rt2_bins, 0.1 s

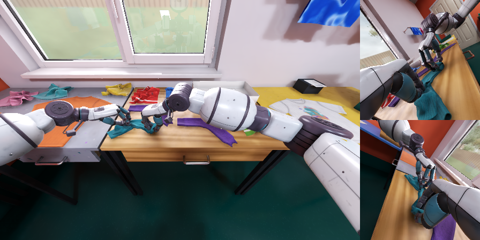R 694 141 785, 6 14 -99, 38 91 15, 15, tips 22 40 153, 29 75 154, 6 76 154. L 729 285 783, 26 -42 -87, -44 75 -49, 0, tips 19 -54 152, 31 -64 155, 6 -65 153. Base. Head 0 42. Camera 264 0 1223, 74 0 -67, 0 -100 0

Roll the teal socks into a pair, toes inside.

0 128 128 128 130 127 128 248 128 130 128 128 127 128 128 127 128 128 129 132 129 129 129 255 128 128 128 128 128 128 128 128 128 128 128 128 128 128
